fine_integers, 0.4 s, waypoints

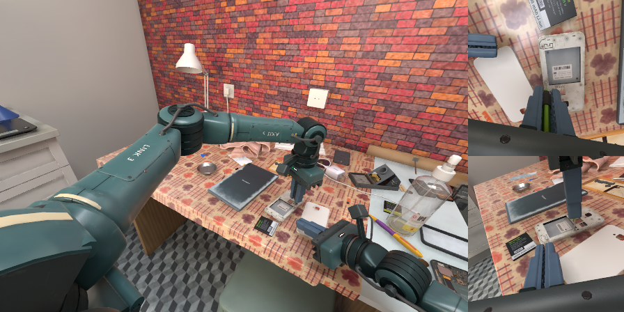R 487 103 46, 37 86 -34, 92 -40 0, 1. L 567 149 58, 1 -1 -100, 52 86 0, 11. Base. Head 35 30. Camera 102 52 455, 71 49 -51, 57 -82 0
48694,10283,4629,-18043,-11843,-12618,118,56739,14943,5835,8362,30123,-58,1084,0,0,0,6108,5317

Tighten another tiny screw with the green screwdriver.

49603,12381,4332,-18107,-11876,-12540,0,56680,14987,5229,8529,30141,-4,0,20,-69,7,6105,5317
